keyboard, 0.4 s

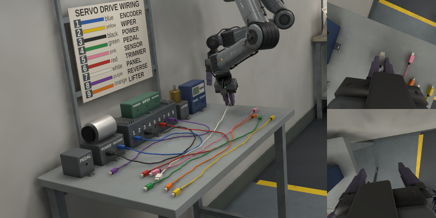R 213 504 2281, -8 100 4, 54 1 84, 94. L 248 539 1951, 18 91 38, 91 0 -42, 17. Base. Camera 1411, -3 27 96, 99 11 0

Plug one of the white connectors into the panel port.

L> a7 r32 w2 q16 x17
